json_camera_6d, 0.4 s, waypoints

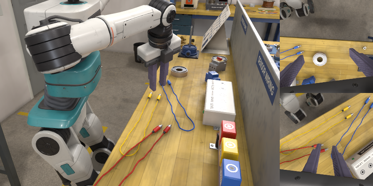R 60 -30 811, 2 69 72, 82 -43 39, 30. L 104 -387 1267, 0 88 48, 7 -47 88, 128. Base. Camera 548, 0 -88 -48
{"right": {"position": [0.060, -0.030, 0.811], "rotation": [-0.575, -0.583, 0.574, 0.818, -0.427, 0.386], "gripper": 0.030}, "left": {"position": [0.104, -0.387, 1.267], "rotation": [-0.998, -0.034, 0.059, 0.068, -0.474, 0.878], "gripper": 0.128}, "base": [0.000, 0.000, 0.000]}

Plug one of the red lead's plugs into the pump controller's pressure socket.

{"right": {"position": [0.049, 0.008, 0.810], "rotation": [-0.200, -0.767, 0.610, 0.973, -0.230, 0.029], "gripper": 0.030}, "left": {"position": [0.104, -0.386, 1.268], "rotation": [-0.998, -0.034, 0.059, 0.068, -0.474, 0.878], "gripper": 0.128}, "base": [0.000, 0.000, 0.000]}
